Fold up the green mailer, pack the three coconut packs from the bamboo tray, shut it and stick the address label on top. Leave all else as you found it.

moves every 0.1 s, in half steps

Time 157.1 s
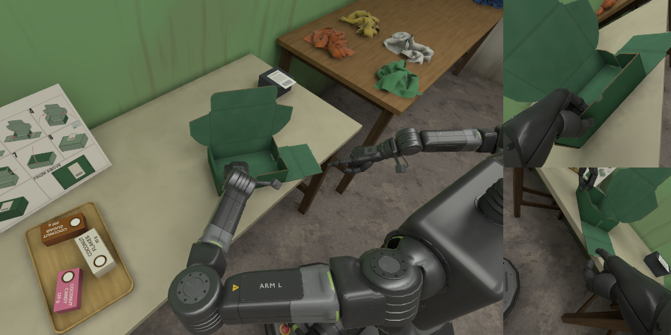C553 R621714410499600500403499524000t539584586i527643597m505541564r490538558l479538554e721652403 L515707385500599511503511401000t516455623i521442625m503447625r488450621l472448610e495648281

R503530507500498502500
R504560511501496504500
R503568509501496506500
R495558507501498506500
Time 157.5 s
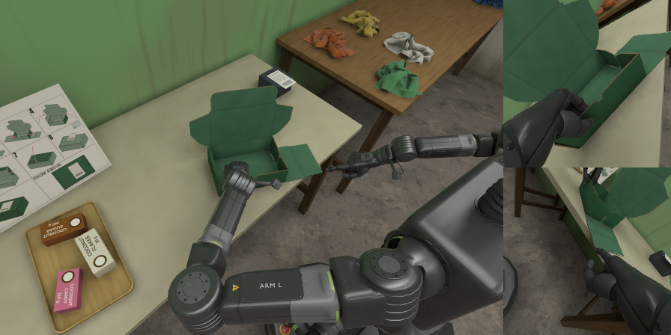C553 R622725411496600501402496522000t539584586i527643597m505541564r490538558l479538554e721655401 L515707385500599511503511401000t516455623i521442625m503447625r488450621l472448610e495648281

R479542505501498506500e484526502
R463522507
R456502508
R456490508
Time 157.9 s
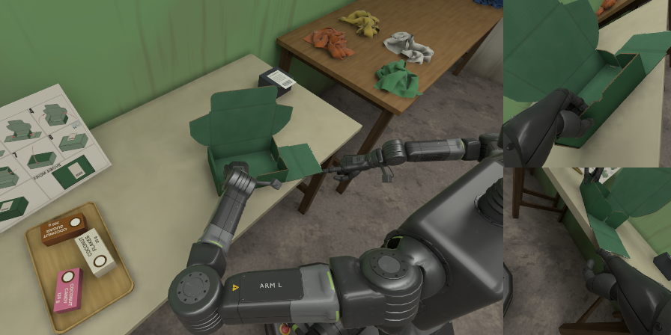C553 R614729412494600501402494521000t539584586i526643597m505541564r490538558l479538554e717661402 L515707385500599511503511401000t516455623i521442625m503447625r488450621l472448610e495648281

R464476511
R472468512500500502500i501501499
R464474509501500506500i501501498
R449486504502502510500i501502497
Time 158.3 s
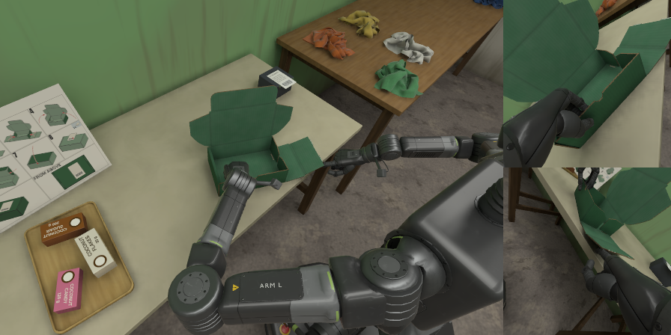C553 R607724414490600502403490521000t539584586i527643597m505541564r490538558l479538554e712664405 L515707385500599511503511401000t516455623i521442625m503447625r488450621l472448610e495648281

R438496497504500515500
R436500493504500515500i500502498
R438500493502496512500i499501500
R442496497500490510500i499500501
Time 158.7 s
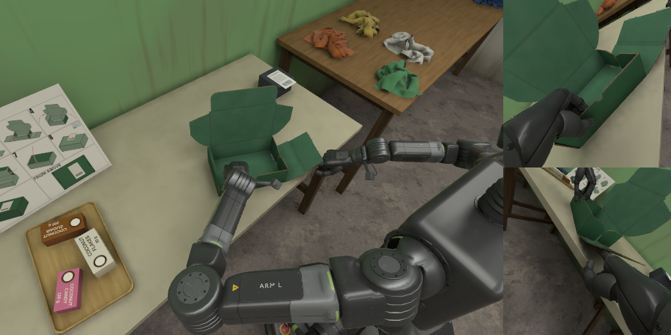C553 R593724412481598503404480519000t539584586i526644596m505541564r490538558l479538554e704672404 L515707385500599511503511401000t516455623i521442625m503447625r488450621l472448610e495648281

R452488511502478512500i499498502
R462484527502470514500i501500500
R466482537500466512500i503504494
R464482541499466510500e462468537
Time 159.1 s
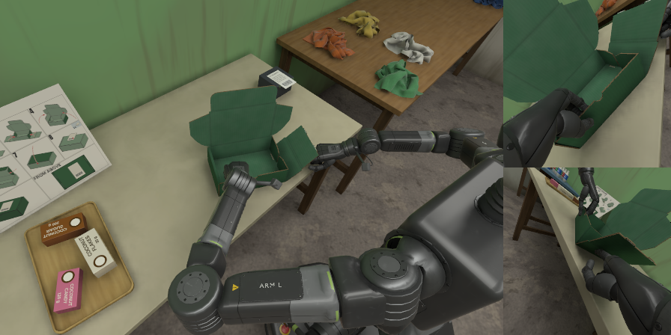C553 R585721418472596499404472497000t539584586i528641599m505541564r490538558l479538554e698667411 L515707385500599511503511401000t516455623i522442625m503447625r488450621l472448610e495648281

R459482542499466510500e455498520
R458484540499464510500i500506491e446518510
R452488535499462510500i497506492
R451490533497462510500i496506493
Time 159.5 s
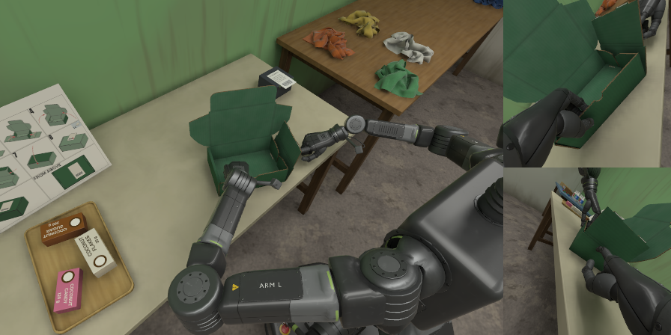C553 R575718425467594490410466472000t539584586i527646592m505541564r490538558l479538554e686669415 L515707385500599511503511401000t516455623i521442625m503447625r488450621l472448610e495648281

R470476528498474502500i494499502
R497458522503486492500i496496507
R511444518509494483500i498495507
R516442515510496475500i502495507
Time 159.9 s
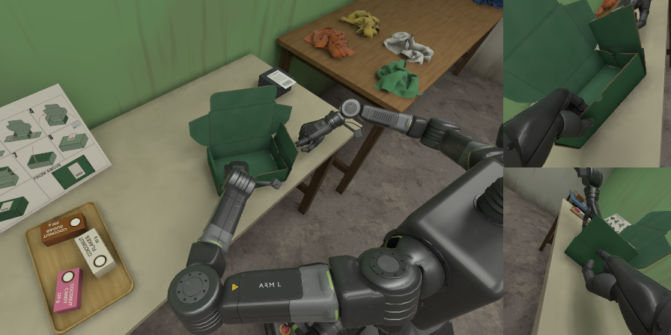C553 R575708430475596490412473462000t539584586i523642599m505541564r490538558l479538554e678665418 L515707385500599511503511401000t517455623i521442625m503447625r488450621l472448610e495648281

R510460512507498481500i506497504
R503486505i508502497
Ri508504494 L503524496
Ri504505494
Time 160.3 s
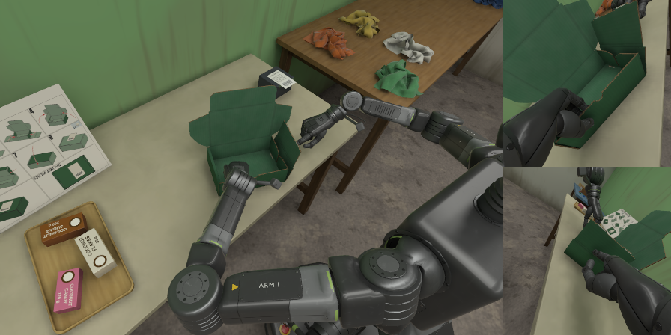C553 R576705431481598491410479461000t539584586i532640601m505541564r490538558l479538554e678660421 L515707385500599511503511401000t517455623i521442625m503447625r488450621l472448610e495648281

Ri499505494
Ri493506493
Ri488505493
R498500500i487505493
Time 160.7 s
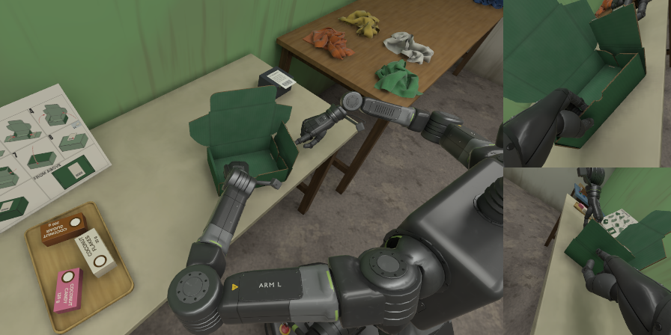C553 R576705430481598491410479461000t539584586i523644596m505541564r490538558l479538554e678660421 L515707385500599511503511401000t517455623i521442625m503447625r488450621l472448610e495648281

Ri491505493
Ri499505493
Ri510504494
Ri514504494
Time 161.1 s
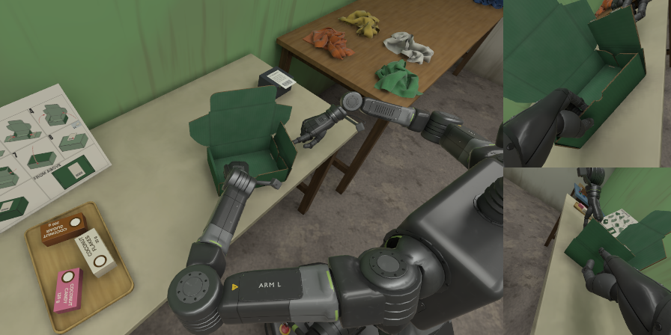C553 R576705430481598491410479461000t539584586i524648591m505541564r490538558l479538554e678661421 L515707385500599511503511401000t517455623i521442625m503447625r488450621l472448610e495648281

Ri514503494
Rt498468528i500462529m500503532r499500531l502497523
Rt483427539i490414533m499544561r497538561l499513548
Rt480431531i489424525m499548553r497555556l493545551
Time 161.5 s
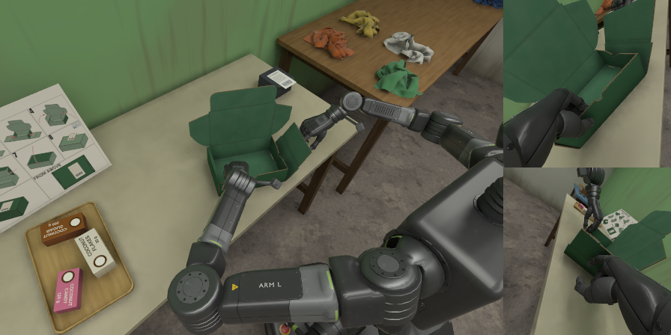C553 R576705430481598491410479461022t531537621i523588624m505560616r489553610l477540594e678661421 L515707385500599511503511401000t517455623i521442625m503447625r488450621l472448610e495648281

Rt486444511i494461504m499547524r498557527l493559527
Rt489468500i499520502m500528503r500535504l496551498
Rt494479498i501535501m500528499r500520499l498527491
Rt495489498i501529498m500524497
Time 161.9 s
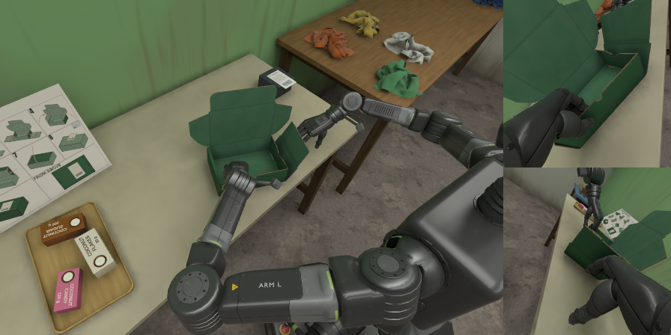C553 R576705430481598491410479461095t516492624i521598626m504606625r487604622l472601604e677661421 L515707385500599511503511401000t517455623i521442625m503447625r488450621l472448610e495648281

Rt498494498m500517496
Ri500504499m500508498
Rm500503499
Rt500499500m499500500
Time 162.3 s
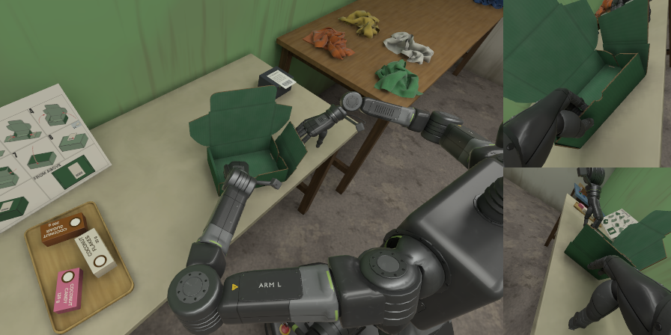C553 R576705430481598491410479461096t515488623i521605624m504617623r487606621l472604603e677661421 L515707385500599511503511401000t517455623i521442625m503447625r488450621l472448610e495648281

Rm500498501
R496496499500498502500t500510502i500496501m500489502r500495500l500497502
R489486492494498511500t500516502i500491501m500482502r500490500l501493504
R480478485491496519500t500513501i500489500m500483501r500487500l501491504
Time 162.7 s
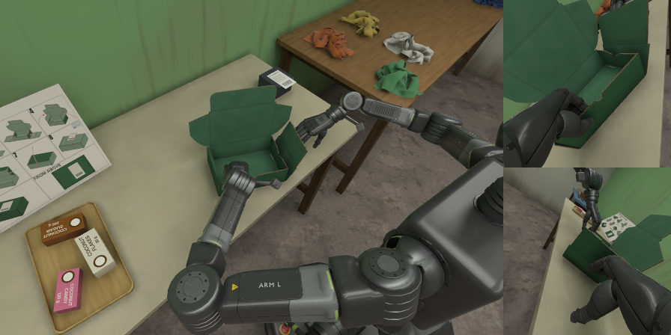C553 R574703429476596489412474460084t515500625i521597626m504601625r487598621l472599605e678661420 L515707385500599511503511401000t517455623i521442625m503447625r488450621l472448610e495648281

R478472483489496523500t500510499i500492499m500488500r500487500l501491504
R480474485488496525500t500508499i500492499m500488500r500488500l500493503e503516492
R483474491488498527500t500504500i500495500m500489500r500494500l500492502
R484476496486500526500t500503500i500495500m500495500r500497500l500496501
